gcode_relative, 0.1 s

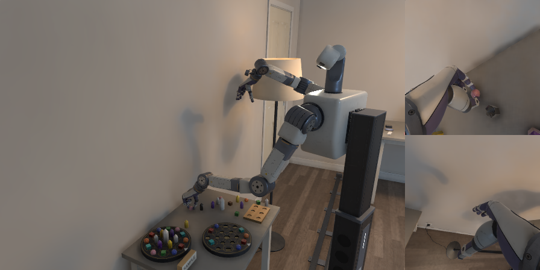R 605 -54 572, 0 0 -100, 100 0 0, 96, tips 15 -12 123, 21 106 124, 4 106 125, -13 107 122, -28 104 102. L 594 401 23, -1 0 -100, -90 -43 1, 9, tips 15 -29 124, 15 -62 125, 6 -44 70, -10 -40 62, -21 -39 56. Camera -529 1269 886, 72 -62 -30, -66 -75 -2

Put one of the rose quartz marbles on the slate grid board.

T2 G91 G1 X-2.7 Y1.6 Z9.3 A0.0 B0.0 C0.0 S0.0
T2 M100 (thumb) 0.0 1.7 0.1
T2 M100 (index) -0.2 -1.0 0.0
T2 M100 (middle) 0.0 -0.1 -1.5
T2 M100 (ring) 0.1 0.0 -1.4
T2 M100 (little) -0.9 -0.2 -0.5
